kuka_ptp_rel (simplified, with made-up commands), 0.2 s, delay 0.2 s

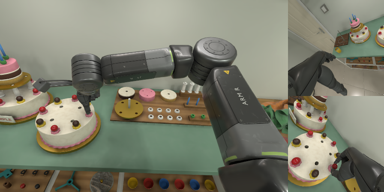R joints 119 34 -106 104 -111 75 -97, 562 -124 116, 0 0 -100, 99 -15 0, 7, tips 15 32 124, 15 63 126, 6 45 64, -10 42 58, -21 42 52. L joints 149 65 -98 94 96 -94 28, 462 373 355, 0 0 -100, -100 0 0, 96, tips 15 12 123, 21 -106 124, 4 -106 125, -13 -107 122, -28 -104 102. Torso joints 197. Base. Head -35 30. Camera 140 -50 476, 63 -50 -59, -57 -82 8

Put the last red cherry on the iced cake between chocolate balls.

R: PTP_REL {A1 -1.11, A2 0.18, A3 -0.58, A4 0.27, A5 -1.37, A6 -0.74, A7 0.71}
R: GRIP(0.0)
R: SET_thumb({thumb_x -0.8, thumb_y -2.3, thumb_z 0.8})
R: SET_index({index_x 0.0, index_y 1.3, index_z 0.4})
R: SET_ring({ring_x -0.2, ring_y 1.6, ring_z -1.5})
